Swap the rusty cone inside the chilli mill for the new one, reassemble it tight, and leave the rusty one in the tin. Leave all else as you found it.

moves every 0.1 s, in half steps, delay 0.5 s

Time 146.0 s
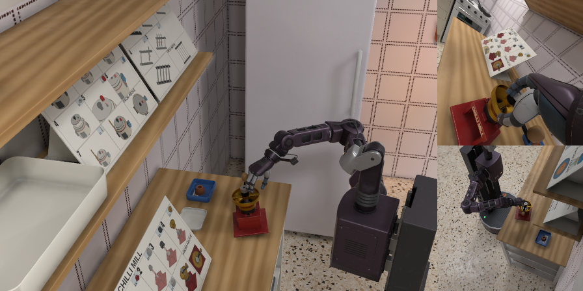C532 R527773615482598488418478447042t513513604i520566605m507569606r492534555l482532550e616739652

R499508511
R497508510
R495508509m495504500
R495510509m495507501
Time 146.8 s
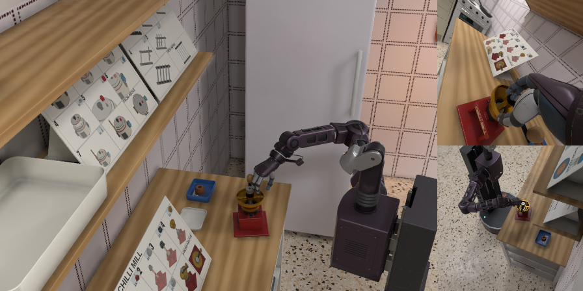C532 R532774615482598489418478447038t513513604i520566605m504561604r492534555l482532550e621741652

R496510503m498513503
R497510501m499512502
hold
R498508499m500510501
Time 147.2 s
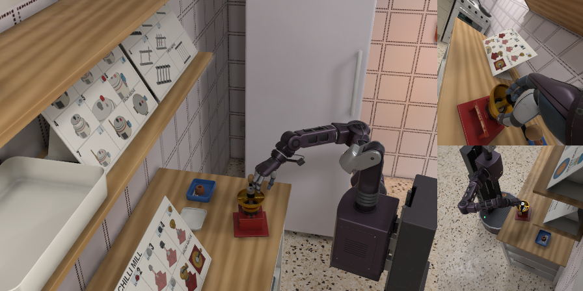C532 R533774616481598489418478448037t513513604i520566605m502560604r492534555l482532550e622741652

Rm501509501
hold
Rm502506501
hold
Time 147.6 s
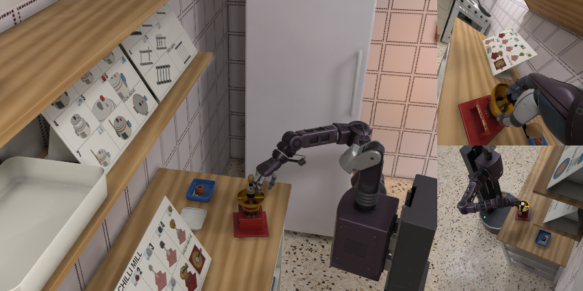C532 R534775617481598489418478448040t513513604i520566605m502565605r492534555l482532550e623742652

Rm502504501
Rm502503500
Rm502502500
Rm501501500
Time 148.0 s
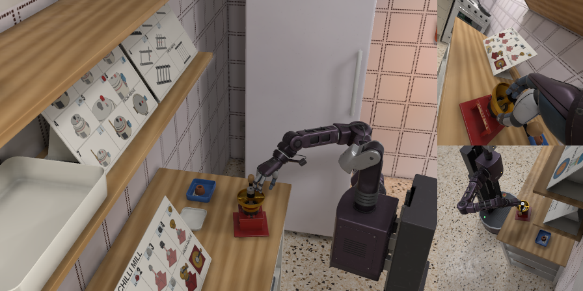C532 R535775617481598489417478448042t513513604i520566605m503569606r492534555l482532550e624742652

hold
Rm500499500
R498498499t500501500i500499500m499500500
R501480498t500506500i500497500m499497499l501500499
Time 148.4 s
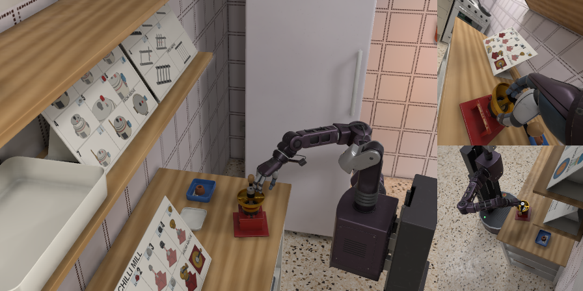C532 R534775616482598489417478448042t513513604i520566605m505570606r492534555l482532550e624742652

R501462498501498498500t501511498i499494499m499494498r500500498l501500498
R499454497504492497500t501514498i499493499m499492498
R493462496505482496500t500496500i500501500m500498500r500500501l500500501
R484478496507472495500m500501501l500500501e462478499
R475492495507466495500e450480500
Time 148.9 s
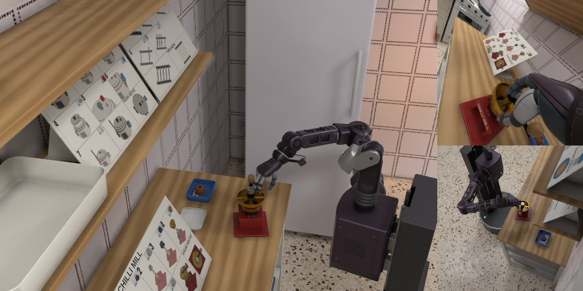C532 R534775616482598489417479448042t513513604i520566605m506569606r492534555l482532550e624742652

R473498494507464495500e444484498
R474500493508464493500i500501500
R476500494508464493500
R474500493508464493500
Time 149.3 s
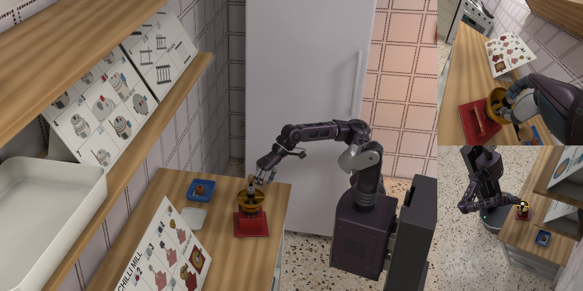C532 R534768616484598490420481443025t513524603i519560605m505563604r492534554l482532549e621739651

R474498493508466493500
R474498493510464494500
R476498494509464496500
R479504493507466495500
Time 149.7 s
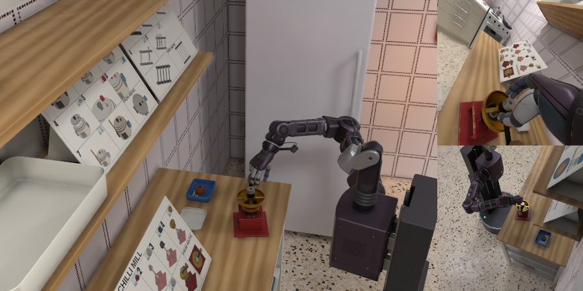C532 R530766616490599491435487425038t513514604i520564605m505565605r492534556l482532550e611736651

R482518495507474495500e459496487
R489530496506484497500
R495536497503492499500
R499532497
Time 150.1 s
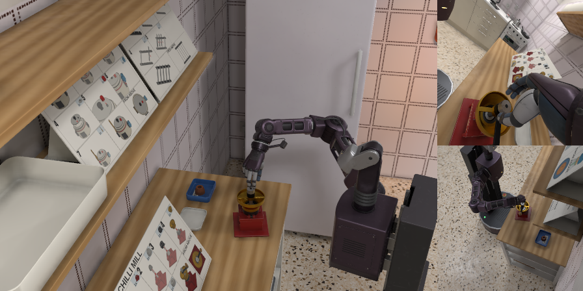C532 R525766615497600496455494411038t513514604i520564605m505565605r492534556l482532550e598734649

hold
R502506497
hold
hold
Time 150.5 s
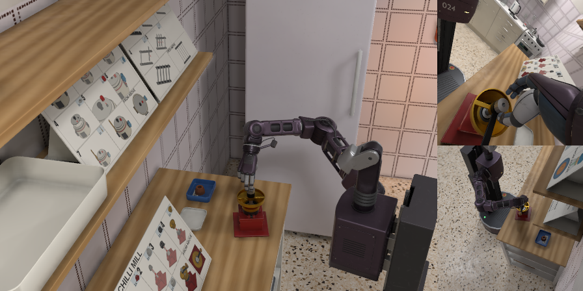C532 R521770615500600500473500404038t513514604i520564605m505565605r492534556l482532550e589734647

Rt500504500i500497500m500497500
R500496496t500505500i500495500m500495500
R500494496
Rt500504500i500495500m500495500
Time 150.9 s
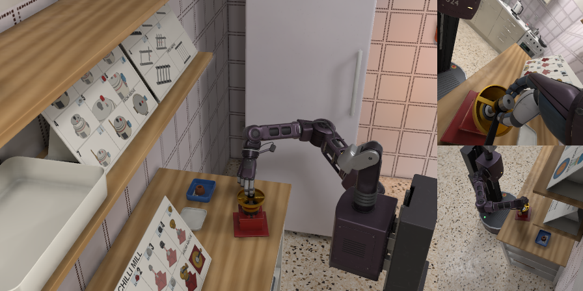C532 R521774615500600500474500403038t513514604i520564605m505565605r492534556l482532550e589736647

Rt500504500i500495500m500495500
R500498496i500495500m500495500
Rt500504500i501500500m500495500
Rt500501500i500499500m500499500
R501500498500502500500t500507499i499496499m500498499r500500499l500500499
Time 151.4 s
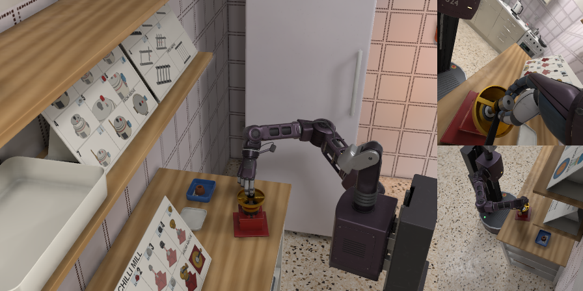C532 R521774614500600500474500403030t513518604i520560605m505561605r492534556l482532550e589736647

R501500498500520500500t501513496i499493498m500495497r500500497l501500498
R501500498500542500500t501510498i499495499m500496498
R501498498500556500500t501511497i499494498m500495498l501500498e545484509
R502498497500560500500i499494499r500500498l501500498
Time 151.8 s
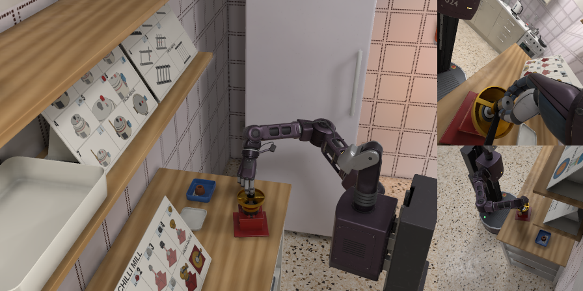C532 R521773614500600500474500403024t513520605i520557606m505556606r492534556l482532550e589736647

R500498496500560500500t502512497i499493498r500500498
R502498497500560500500t503513497m500494499r500500498l500500498
R502498497500562500500i499493498r500500498l500500498
R500498496500562500500t504515496i499492498m500494498r500500498
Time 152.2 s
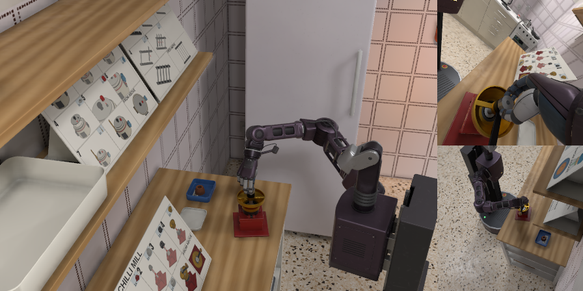C532 R521773614500600500457500410021t512522604i520556605m505555605r492533553l483532548e592735648

R500498496500562500500r500500498l500501498e522470494
R500498496500560500500t505515496r500501498
R500498496502542501500
hold
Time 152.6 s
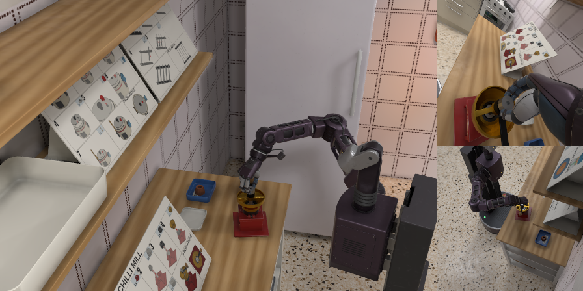C532 R521773614500600500424500435021t511522604i520556605m505555605r492533551l483533546e600732649

R500498496500504500500
hold
Rt505515496r500501499l500501499
Rt503509498i499496499m500496499
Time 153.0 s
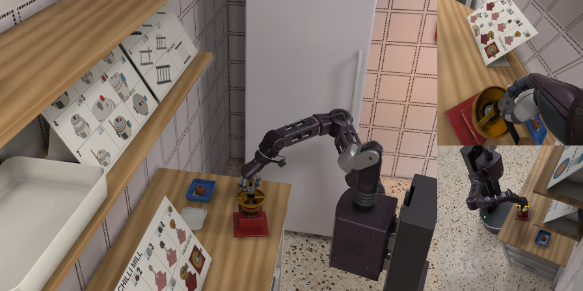C532 R521773614500600500404500470020t511522604i520555605m505555605r492534549l482533544e604727648

Rt501502500i500499500m500499500r500499500l500500501
Rt500498500i500502500m500502500r500499501l500499501
Rt500496500i500504500m500504500
Rt501493500i500508500m500509500r500500501l500500501
Rt501491500i500508500m500510500r500500502l500500502
Rt501495500m500507500r500501504l500500503
Rt501498500r500500504l500500502
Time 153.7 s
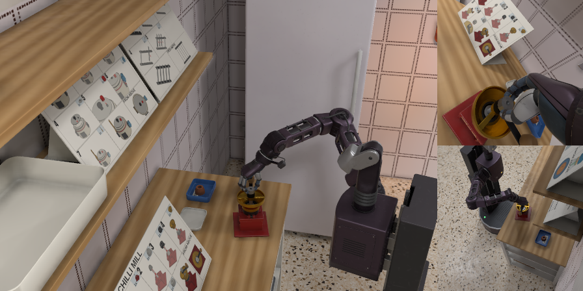C532 R521773614500600500403500474022t511521604i520556605m505555605r492534548l482534544e604726648

Rr500499503
Rr500499502l500500501
Rr500500503l501499503
hold
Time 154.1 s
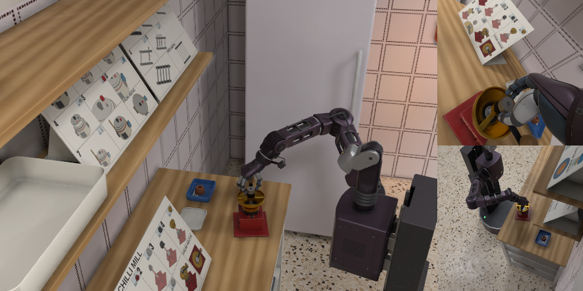C532 R521773614500600500403500474038t512513604i520564605m505564605r492534550l482534545e604726648

R501500498501496503500
R503500499497488510500l500500501
R503502502494480515500
R507502504492476518500
R507502504492476518500
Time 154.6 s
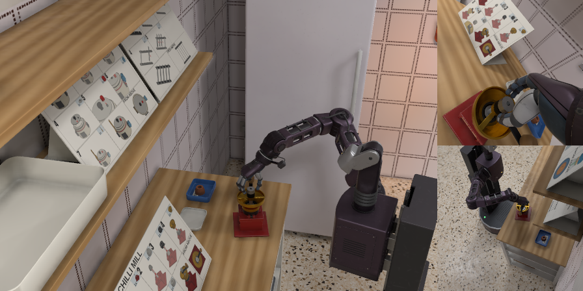C532 R521773614500600500403500474040t512513604i520565605m506566605r492533555l482533548e604726648

R509502505492476518500
R509502505493480517500
R505502503497488510500
hold
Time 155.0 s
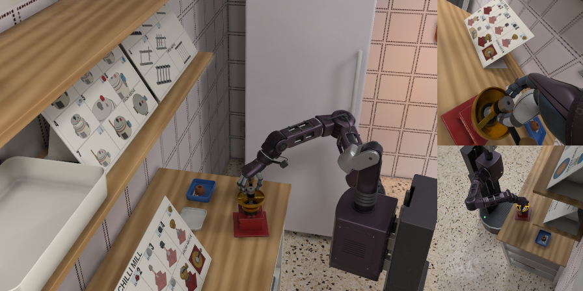C532 R521774614493600497406493466040t512513604i520565605m506566605r492534556l482533550e607729649

hold
hold
hold
hold
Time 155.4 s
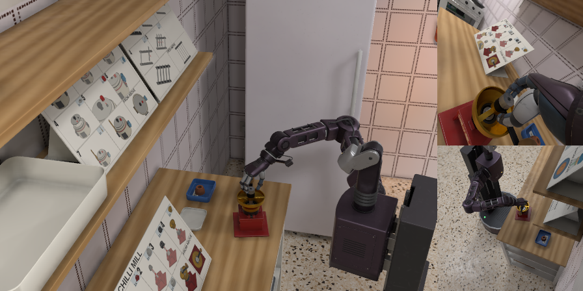C532 R523774616482598490414480453041t512513604i520566605m506566605r492534556l482533550e612736651

hold
R502500497i499500500
hold
hold
Ri500499500
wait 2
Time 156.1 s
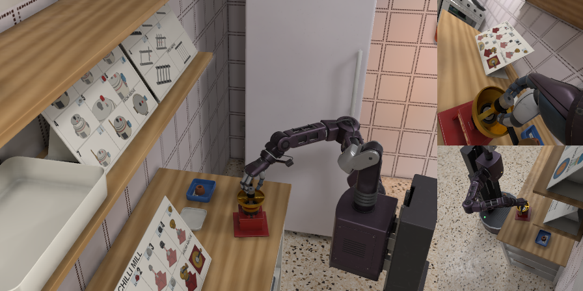C532 R523774616482598490415479452041t512513604i520566605m506566605r492534556l482533550e613736651

R500500500
R502500505
R501500510
R500498512i500498500
R500498512
R500498512i500495500
R502500513
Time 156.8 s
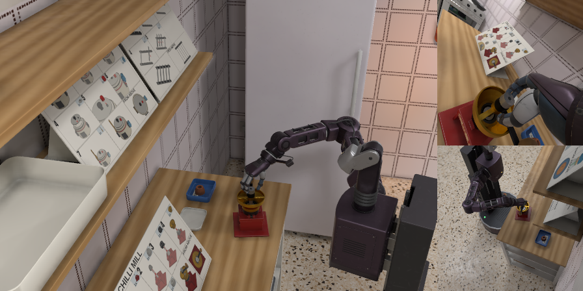C532 R523774616482598490415479452041t512513604i520566605m506566605r492534556l482533550e613737651

R502500513i499493499
R505500512i498491499
R506500510
R510500508i499490499
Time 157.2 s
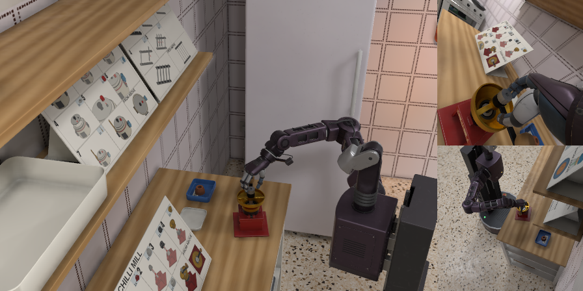C532 R523774618482598490415479452042t512513604i521569606m506566605r492534556l482533550e614737651

R512498507
R513498505i500492499
R513498501i501494499
R513500498
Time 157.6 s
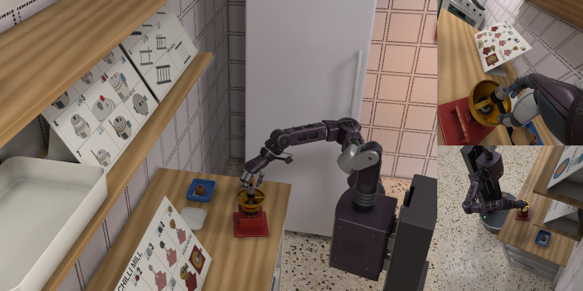C532 R523774621482598490415479452042t512513604i520569605m506566605r492534556l482533550e614738652

R513500498i501500500
R513500498i501502501
R512498495i501503501e513494498
R511498492i501504501e514496499
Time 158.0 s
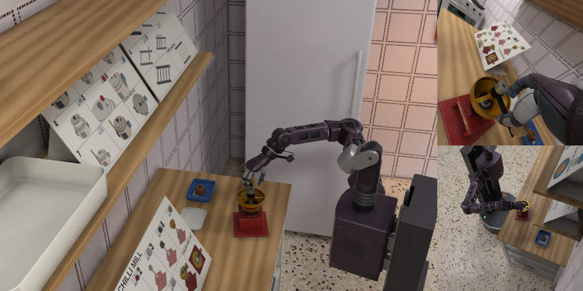C532 R525774623482598490415479452038t512513604i519561605m506566605r492534556l482533550e616739652

R512500491i501505501
R511500488
R509500489i501505500
R505500487i501505500
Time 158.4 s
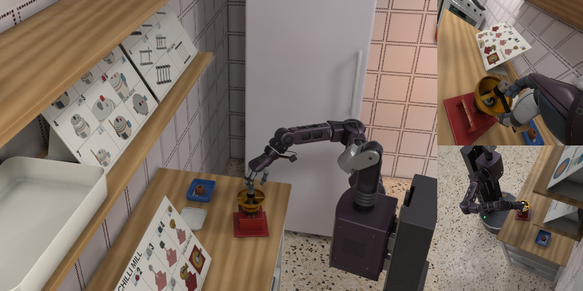C532 R527774623482598490415479452038t512513604i519560605m506566605r492534556l482533550e619740652

R506500485i501505500
R506500485i501506500
R506500485i501506500
R505500482
